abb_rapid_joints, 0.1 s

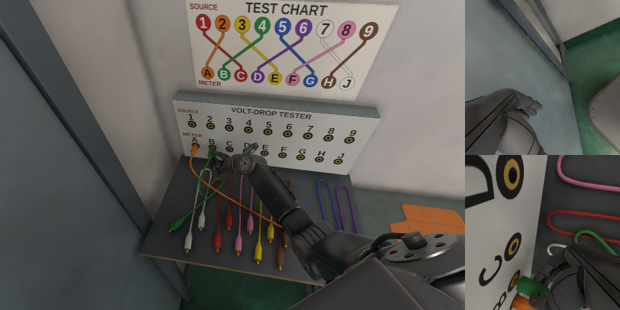R joints 20 13 -5 69 50 -40 138, 660 -209 974, 90 44 8, 6 6 -100, 13, tips 12 27 104, 19 52 105, 6 53 105, -8 36 47, -18 36 43. L joints -52 5 0 115 0 -46 0, 123 223 792, -34 6 -94, -94 4 34, 81, tips 13 10 103, 18 -89 104, 3 -90 105, -11 -90 102, -24 -88 86. Torso joints 903. Base. Head -26 47. Camera 121 -34 1574, 61 -30 -73, -43 -90 0
T_ROB_R: MoveAbsJ [20.2,12.7,-5.1,69.3,49.8,-40.3,137.5], vmax, fine, tool0;
T_ROB_R: g_MoveTo 12.8;
T_ROB_R: Set_thumb [11.8,26.9,104.0];
T_ROB_R: Set_index [18.9,52.1,104.6];
T_ROB_R: Set_middle [6.0,52.7,104.7];
T_ROB_R: Set_ring [-8.2,35.7,47.0];
T_ROB_R: Set_little [-18.4,35.5,42.6];
T_ROB_L: MoveAbsJ [-51.9,4.8,0.0,114.6,0.1,-45.6,0.3], vmax, fine, tool0;
T_ROB_L: g_MoveTo 80.6;
T_ROB_L: Set_thumb [12.8,10.4,103.3];
T_ROB_L: Set_index [17.7,-89.2,104.2];
T_ROB_L: Set_middle [3.4,-89.6,105.3];
T_ROB_L: Set_ring [-10.5,-90.1,102.1];
T_ROB_L: Set_little [-23.7,-88.0,85.7];
Set_torso [903.5];
Set_base [0.0,0.0,0.0];
Set_head [-25.7,47.0];

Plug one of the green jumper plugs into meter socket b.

T_ROB_R: MoveAbsJ [22.2,12.5,-4.8,66.3,50.0,-39.3,137.1], vmax, fine, tool0;
T_ROB_R: g_MoveTo 0.0;
T_ROB_R: Set_thumb [17.8,62.3,84.2];
T_ROB_R: Set_index [16.9,34.2,97.4];
T_ROB_R: Set_middle [3.7,33.6,94.8];
T_ROB_R: Set_ring [-8.3,35.4,47.3];
T_ROB_R: Set_little [-18.2,35.6,42.7];
T_ROB_L: MoveAbsJ [-51.8,4.7,-0.1,114.6,0.0,-45.7,0.3], vmax, fine, tool0;
